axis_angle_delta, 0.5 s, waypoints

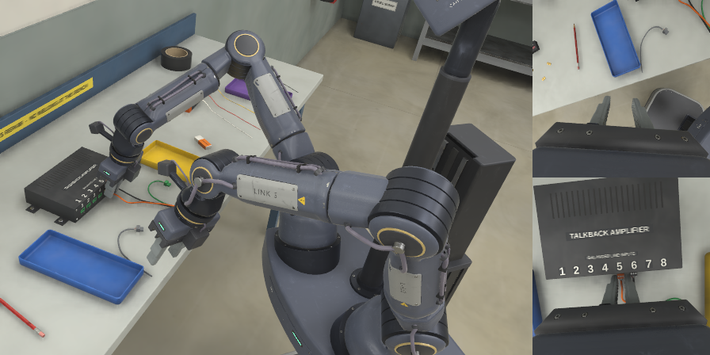R 468 -426 28, 20 -21 -96, -71 -70 1, 11. L 435 -62 164, 29 -21 -93, -91 -37 -20, 39. Camera 626 579 854, -40 -70 -59, -91 39 16

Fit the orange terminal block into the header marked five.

right position: 0.8 -0.8 0.0; rotation: -0.46 -0.89 -0.07 0.6; gripper: 0.0
left position: 0.0 0.0 0.0; rotation: -0.11 0.99 -0.01 0.3
